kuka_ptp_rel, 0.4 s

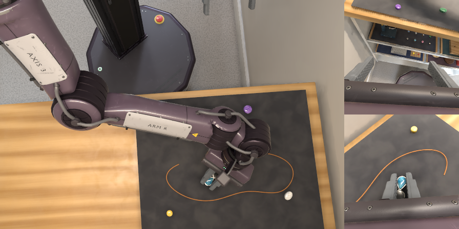R joints 34 12 -56 65 10 -98 -72, 559 -183 32, 14 -60 -79, -97 -23 0, 17. L joints -64 8 11 141 -38 -29 -169, 258 150 108, 55 -40 -73, -53 -85 8, 110. Torso joints 829. Base. Camera 433 -218 840, -9 10 -99, 67 74 2

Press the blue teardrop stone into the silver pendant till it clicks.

R: PTP_REL {A1 0.00, A2 -0.31, A3 -0.01, A4 -0.96, A5 -0.06, A6 0.70, A7 0.14}
R: GRIP(0.0)
L: PTP_REL {A1 0.11, A2 0.02, A3 -0.02, A4 -0.02, A5 -0.03, A6 -0.09, A7 0.07}
